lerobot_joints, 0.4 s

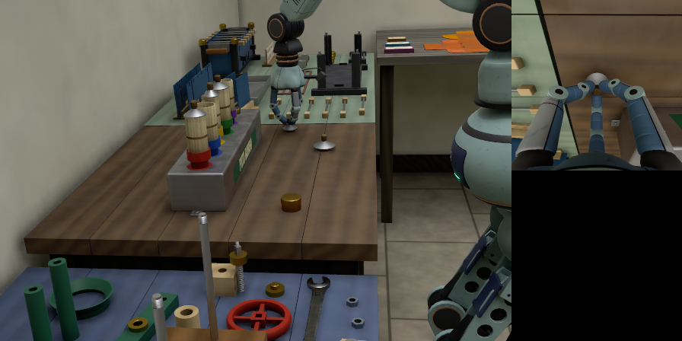R joints 32 49 83 6 42 -96, 477 -309 836, 0 0 -100, 49 87 0, 9, tips 0 -12 146, 11 6 146, -11 6 146. Torso joints 288. Base. Camera 252 1434 1352, 17 -92 -35, -98 -16 -6
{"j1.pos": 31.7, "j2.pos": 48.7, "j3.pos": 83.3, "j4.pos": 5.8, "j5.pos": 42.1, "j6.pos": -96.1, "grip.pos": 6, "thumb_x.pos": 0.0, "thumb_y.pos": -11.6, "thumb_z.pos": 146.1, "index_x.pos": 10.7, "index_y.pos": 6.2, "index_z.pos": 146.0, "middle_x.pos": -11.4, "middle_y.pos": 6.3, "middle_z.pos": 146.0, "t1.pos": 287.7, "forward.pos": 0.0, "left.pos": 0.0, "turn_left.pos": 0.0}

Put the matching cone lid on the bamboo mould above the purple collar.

{"j1.pos": 29.8, "j2.pos": 45.1, "j3.pos": 83.6, "j4.pos": 5.2, "j5.pos": 45.3, "j6.pos": -93.6, "grip.pos": 0, "thumb_x.pos": 0.0, "thumb_y.pos": 0.1, "thumb_z.pos": 140.0, "index_x.pos": -4.4, "index_y.pos": -2.7, "index_z.pos": 136.9, "middle_x.pos": 3.7, "middle_y.pos": -1.9, "middle_z.pos": 137.0, "t1.pos": 287.8, "forward.pos": 0.0, "left.pos": 0.0, "turn_left.pos": 0.0}
